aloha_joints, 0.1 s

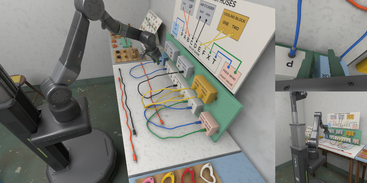R joints -21 45 71 -1 38 1, 708 177 897, 41 15 -90, -35 94 0, 25. Torso joints 380. Base. Camera 278 -635 1439, 24 70 -68, 94 -33 0
[-0.367, 0.781, 1.245, -0.016, 0.660, 0.022, 0.23, 0.380, 0.000, 0.000, 0.000]

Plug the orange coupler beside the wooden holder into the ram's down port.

[-0.374, 0.787, 1.236, 0.090, 0.670, -0.197, 0.23, 0.380, 0.000, 0.000, 0.000]
